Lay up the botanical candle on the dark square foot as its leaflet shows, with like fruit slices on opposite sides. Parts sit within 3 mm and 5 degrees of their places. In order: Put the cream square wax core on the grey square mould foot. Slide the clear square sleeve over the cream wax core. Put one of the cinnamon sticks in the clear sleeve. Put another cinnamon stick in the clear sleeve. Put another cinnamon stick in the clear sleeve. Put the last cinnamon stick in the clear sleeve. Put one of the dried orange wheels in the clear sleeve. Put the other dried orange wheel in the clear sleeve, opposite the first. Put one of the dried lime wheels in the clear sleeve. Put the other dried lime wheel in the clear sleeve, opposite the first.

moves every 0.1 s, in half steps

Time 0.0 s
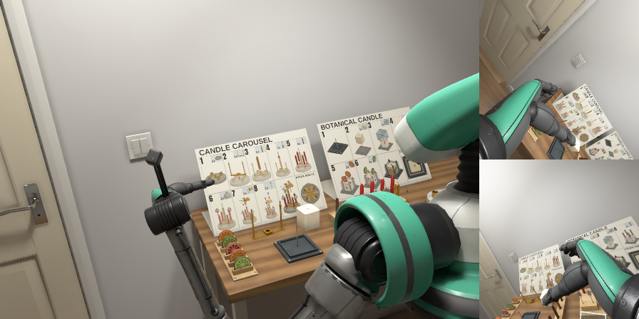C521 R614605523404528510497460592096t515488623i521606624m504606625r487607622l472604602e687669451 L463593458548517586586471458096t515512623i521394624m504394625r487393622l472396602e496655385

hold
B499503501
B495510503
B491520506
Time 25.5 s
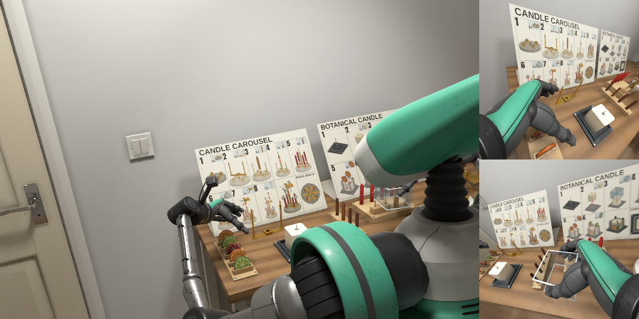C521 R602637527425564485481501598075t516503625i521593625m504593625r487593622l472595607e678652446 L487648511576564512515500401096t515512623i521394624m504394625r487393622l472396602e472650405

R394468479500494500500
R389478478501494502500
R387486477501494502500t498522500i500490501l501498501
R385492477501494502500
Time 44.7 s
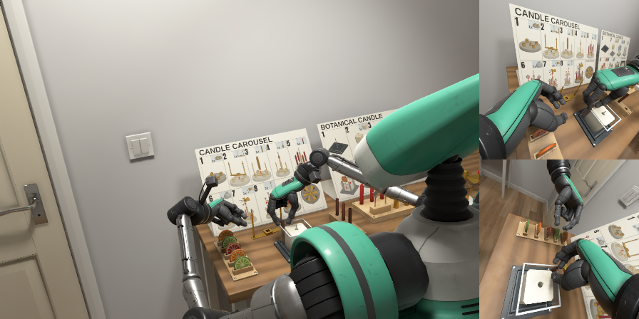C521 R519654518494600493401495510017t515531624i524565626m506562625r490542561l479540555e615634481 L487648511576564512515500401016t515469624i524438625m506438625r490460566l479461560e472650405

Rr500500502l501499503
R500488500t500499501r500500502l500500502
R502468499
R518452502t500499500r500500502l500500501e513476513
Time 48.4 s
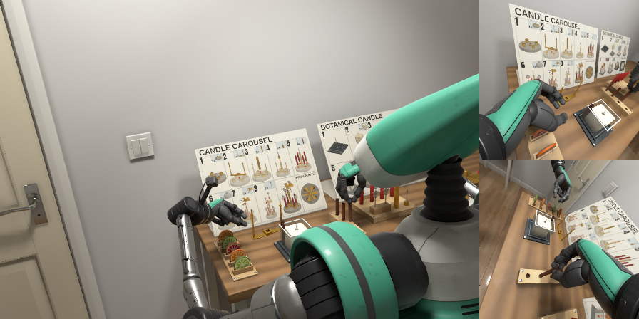C521 R572645531493600500401494509002t515537624i524553625m506555626r490540561l479540556e653634479 L487648511576564512515500401016t515469624i524438625m506438625r490460566l479461560e472650405

R463416479r500501498l500500498
R439430463
R421450455
R411468448
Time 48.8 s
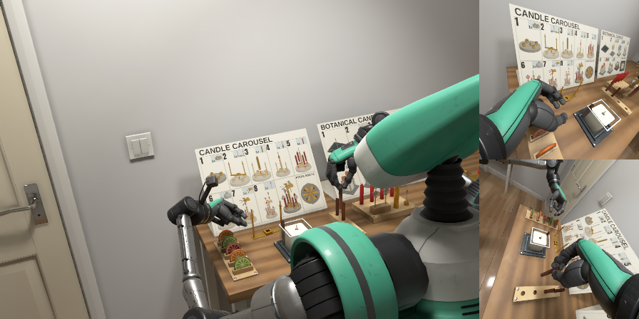C521 R562632524494600499401494509002t515537624i524553625m506555626r490541560l479540554e645629483 L487648511576564512515500401016t515469624i524438625m506438625r490460566l479461560e472650405

R409476448500502500500
R409488448
R406496447
R406504445
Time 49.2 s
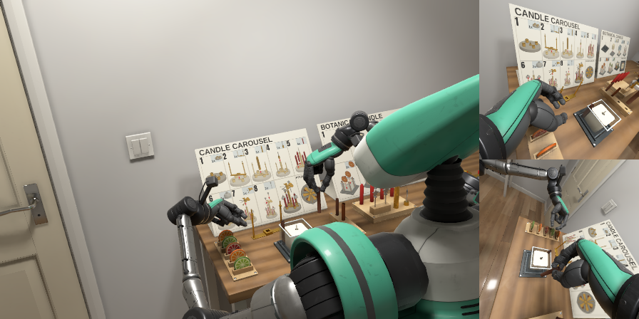C521 R543628514494600499401494510002t515537624i524553625m506555626r490541560l479540554e634627485 L487648511576564512515500401016t515469624i524438625m506438625r490460566l479461560e472650405

R408512446
R419518453
R434522461
R460526475
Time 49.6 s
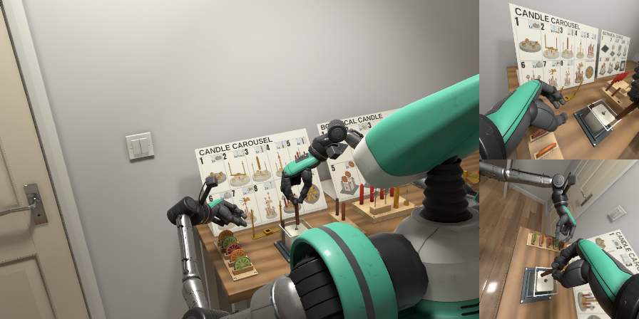C521 R527632505494600499401494510002t515537624i524553625m506555626r490541560l479540554e623628485 L487648511576564512515500401016t515469624i524438625m506438625r490460566l479461560e472650405

R481530487
R495520497
hold
R500500500
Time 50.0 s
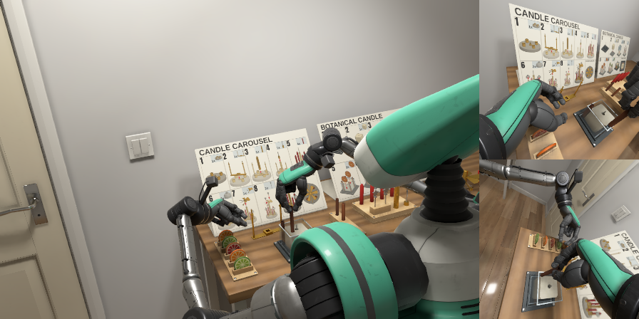C521 R524636503494600499401494510002t515537624i524553625m506555626r490541560l479540554e622630484 L487648511576564512515500401016t515469624i524438625m506438625r490460566l479461560e472650405

Rm500495498r500501499l500501499
hold
R500500500
R499504498504500501500
R499508496507500502500
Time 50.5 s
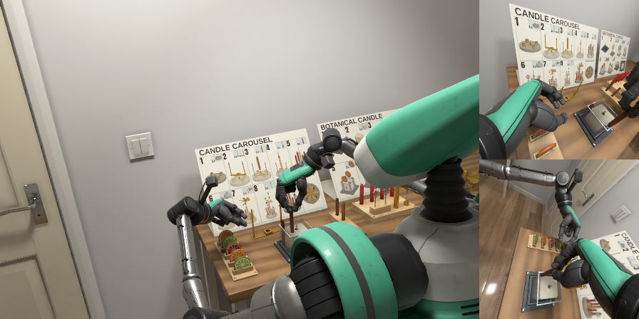C521 R524636503494600500401494510002t516537624i524553625m507555626r490542559l478541553e622630484 L487648511576564512515500401016t515469624i524438625m506438625r490460566l479461560e472650405

R499508496507500502500
R499506498504500501500
R499508498
R499508498
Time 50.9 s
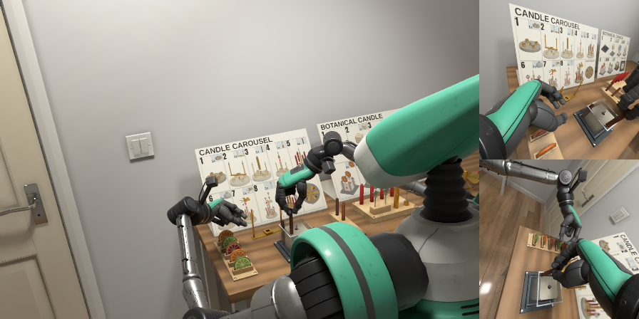C521 R524638503493600503401493509002t516537624i524553625m507555626r490542559l478541553e623632484 L487648511576564512515500401016t515469624i524438625m506438625r490460566l479461560e472650405

R499508496
R498508494
R499510496
R502512499
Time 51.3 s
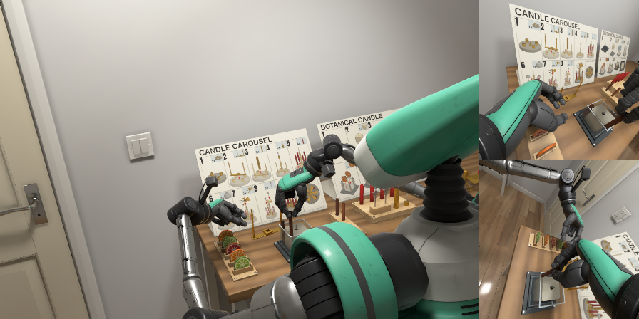C521 R523640502493600503401493509002t516537624i524553625m507555626r490542559l478541553e623633483 L487648511576564512515500401016t515469624i524438625m506438625r490460566l479461560e472650405

R503516501e510502499
R501524502
R501534502
R500544500t500506499i500498500
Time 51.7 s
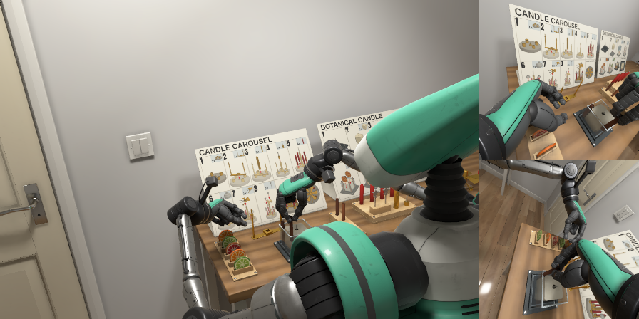C521 R524644502493600503401493509002t516537624i524553625m507555626r490542559l478541553e624634483 L487648511576564512515500401016t515469624i524438625m506438625r490460566l479461560e472650405

R500544500
R500540500
R502534499
R502522499
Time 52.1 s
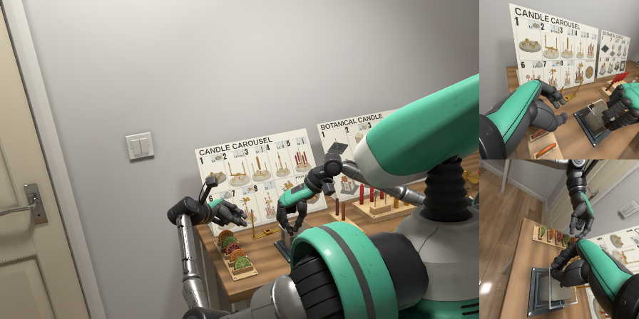C521 R524653502493600503401493509002t516537625i524553626m507555626r490542559l478541553e626638481 L487648511576564512515500401016t515469624i524438625m506438625r490460566l479461560e472650405

R499512498
R500506500
hold
R500502500
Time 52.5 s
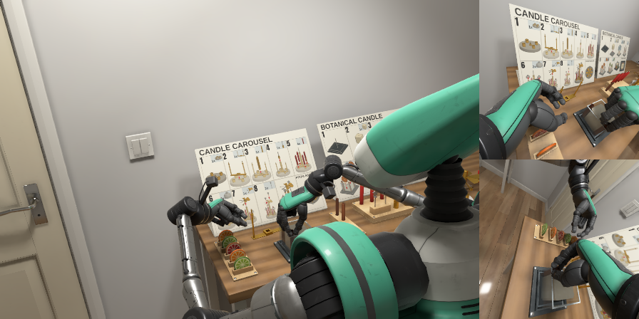C521 R524654502493600504401493509002t516537625i524553626m507555626r490542559l478541553e627639481 L487648511576564512515500401016t515469624i524438625m506438625r490460566l479461560e472650405

hold
hold
Rt500503499i499499500m500497499
Rt499500500i500499500m500499500
Rt500499500i500501500m500501500
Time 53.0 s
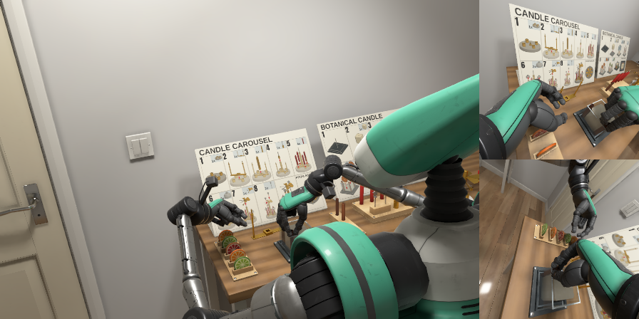C521 R524654502493600503401493509003t516536625i525553626m507556626r490542559l478541553e626639481 L487648511576564512515500401016t515469624i524438625m506438625r490460566l479461560e472650405

Rt500498500i500502500m500502500
Rt500497500i500503500m500502500
Rt500496500i500503499m500503499
Rt500490500i501511499m500508499r500500502l500500502
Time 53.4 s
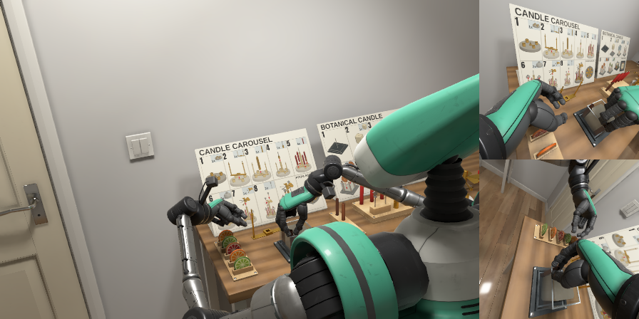C521 R523654502493600504401493509007t516535624i524556626m507559626r490542559l478541553e626639481 L487648511576564512515500401016t515469624i524438625m506438625r490460566l479461560e472650405

Rt499488500i499510499r500498503
Rt499488500r500497504l501498503
Rt499491500i499502500m499501500r500498503l501498503
R502488499r500500502
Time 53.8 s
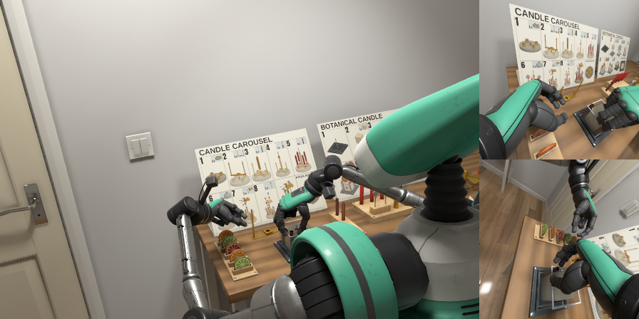C521 R524654502493600503401493509026t515524624i524565625m506565625r490539563l479539557e626639481 L487648511576564512515500401016t515469624i524438625m506438625r490460566l479461560e472650405

R502466499r500500502l500500502
R515448512t500501500r500500502l500500502
R541448533t500506500r500500502
R567464556498500501500r500501501
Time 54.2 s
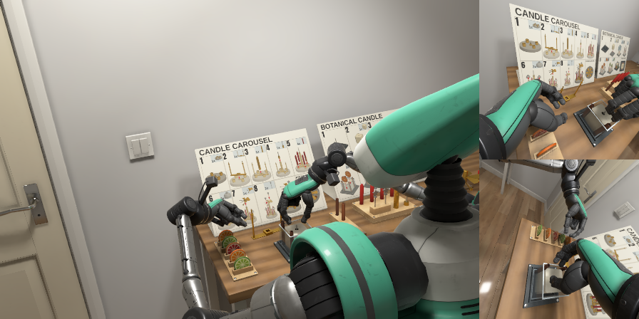C521 R529646506493600504401493509025t515525624i524565625m506565625r490539565l479539559e627635482 L487648511576564512515500401016t515469624i524438625m506438625r490460566l479461560e472650405

R584484569t500505500l500500501
R591500575496500499500
R592504574
R592502574497500499500
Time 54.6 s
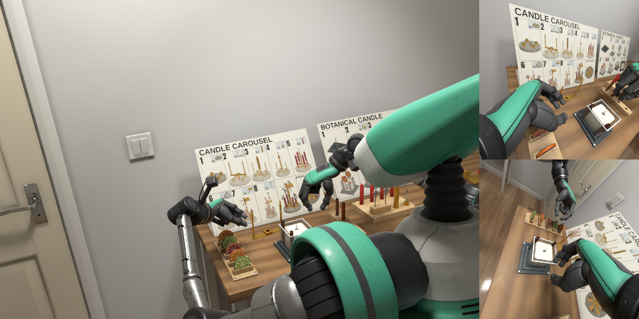C521 R546645521493600501401493509021t515529624i524565625m506565625r490540566l479539560e638634482 L487648511576564512515500401016t515469624i524438625m506438625r490460566l479461560e472650405

R592502574497500499500
R592506574496500499500
R590508573
R575520561
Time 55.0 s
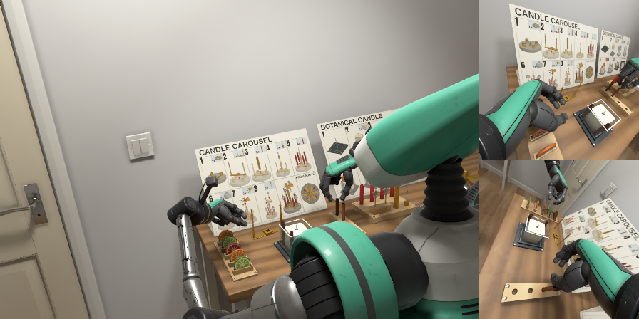C521 R564646536493600499401493510021t515529624i524565625m506565625r490540566l479539560e645633482 L487648511576564512515500401016t515469624i524438625m506438625r490460566l479461560e472650405

R549538540
R525550519
R509544508
R503528501
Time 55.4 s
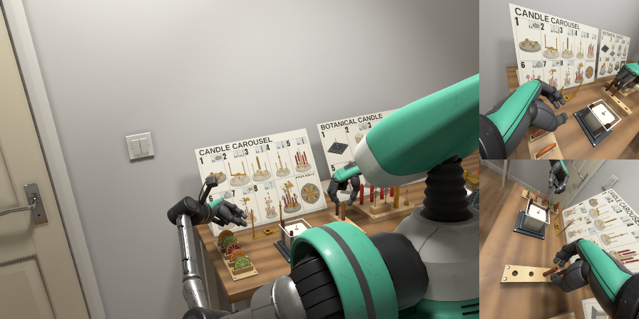C521 R569655540493600499401493510021t515529624i524565625m506565625r490540566l479539560e648635480 L487648511576564512515500401016t515469624i524438625m506438625r490460566l479461560e472650405

R500514500
hold
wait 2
Rt500503500i500495500m500495500
hold
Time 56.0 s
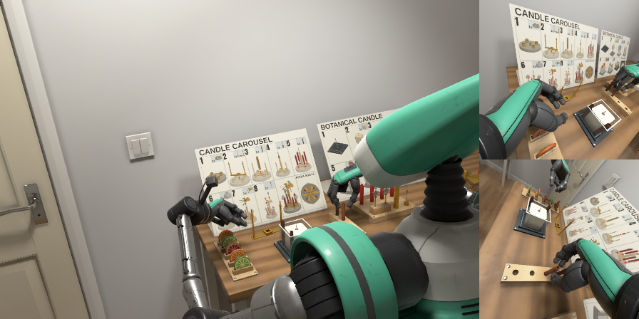C521 R569656540493600500401493510020t515529624i524564625m506564625r490540566l479539560e648635480 L487648511576564512515500401016t515469624i524438625m506438625r490460566l479461560e472650405

Rt500503500i500495500m500495500
Rt500503501i500495500m500495500
Rt500503500i500495500m500495500
Rt500504500i500495500m500495500
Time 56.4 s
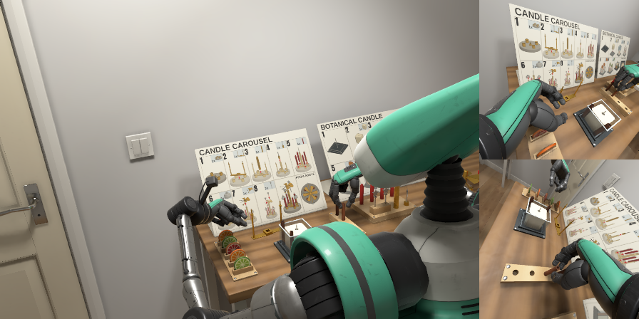C521 R569656540493600500401493510009t515533625i524557625m506557626r490540566l479539560e648635480 L487648511576564512515500401016t515469624i524438625m506438625r490460566l479461560e472650405

Rt500505500i500495500m500495500
Ri500495500m500495500
Rt500502499i499499499m500499499
Rt500505498i499498498m500498498r500501498l500501498
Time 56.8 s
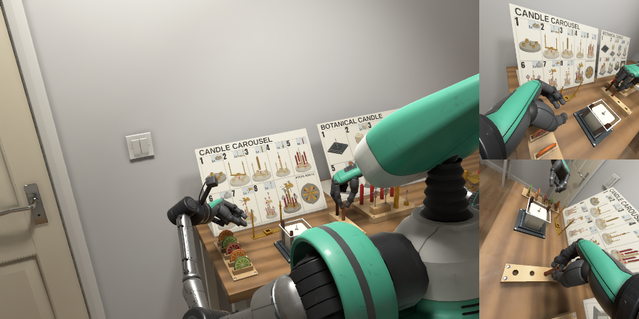C521 R569656540493600500401493510003t515535625i524554626m506553626r490540566l479539560e648635480 L487648511576564512515500401016t515469624i524438625m506438625r490460566l479461560e472650405

R500488500m500499498r500500497l501500497
R500468500t500507498i499496499m500496499l501500497e501482508
R499444498r500500497l500500498e497472511
R499426498r500500497l500500498e494466515
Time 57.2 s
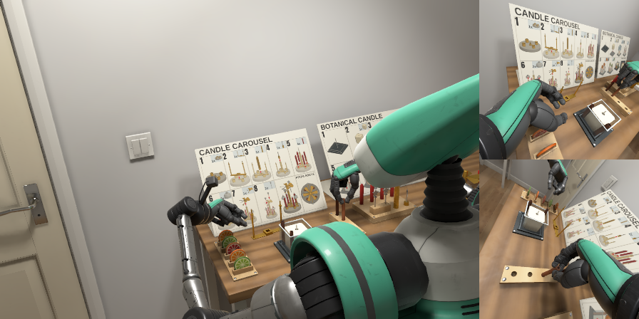C521 R569651540493600500401493510002t515536624i524554625m506553626r491540562l479539557e648632481 L487648511576564512515500401016t515469624i524438625m506438625r490460566l479461560e472650405

R482416491498500501500l500501498
R459420480r499501498l500501498
R432436468
R414460457
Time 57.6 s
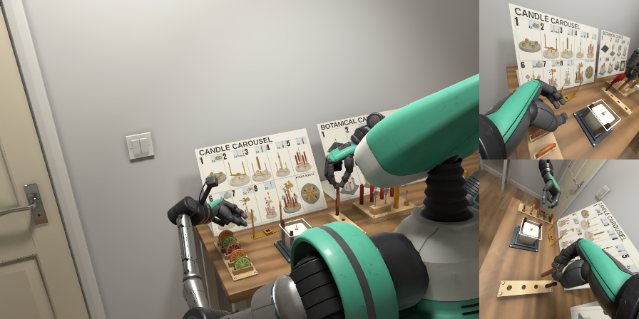C521 R562636536493600499401493510002t515536624i524554625m506553626r490541560l478540554e642626485 L487648511576564512515500401016t515469624i524438625m506438625r490460566l479461560e472650405

R401480451
R399488450
R404490452
R414496457
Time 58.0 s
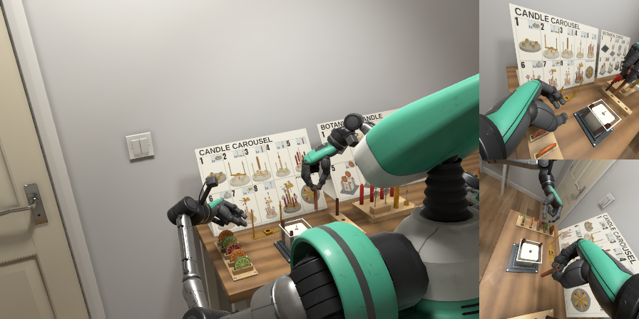C521 R543632527493600498401494510002t515536624i524554625m506553626r490541559l478540554e631625486 L487648511576564512515500401016t515469624i524438625m506438625r490460566l479461560e472650405

R434506467
R462520481
R485524492
hold
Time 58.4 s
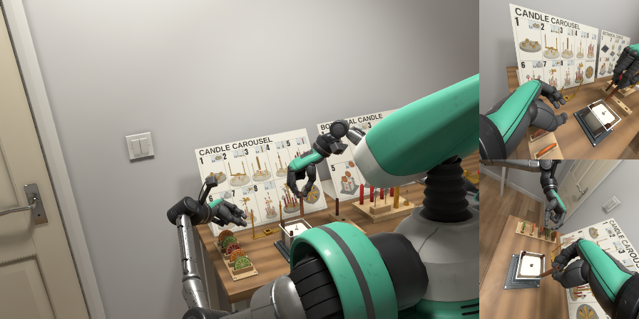C521 R533635522493600498401494510002t515536624i524554625m506553626r490541559l478540554e625626486 L487648511576564512515500401016t515469624i524438625m506438625r490460566l479461560e472650405

R500504500
hold
hold
R497506499503500501500
